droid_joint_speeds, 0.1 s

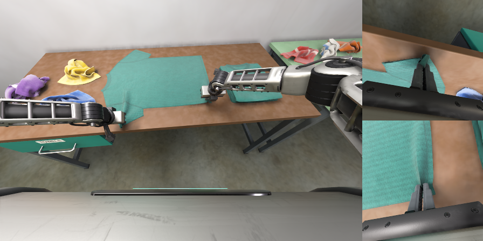R joints 76 26 -111 72 -118 45 -121, 579 -149 829, 41 4 -91, 9 -100 0, 5. L joints 80 61 -123 111 -144 47 -96, 425 299 829, 41 4 -91, -9 100 1, 3. Torso joints 481. Base. Head 0 58. Camera 109 0 1339, 53 0 -85, 0 -100 0

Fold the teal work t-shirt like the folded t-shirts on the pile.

[0.06, 0.30, -0.06, 0.66, -0.27, 0.16, 0.39, 0.94, -0.06, 0.24, -0.01, 0.41, -0.24, 0.20, 0.13, 1.00, 0.000, 0.000, 0.000, 0.00, 0.00, 0.00]
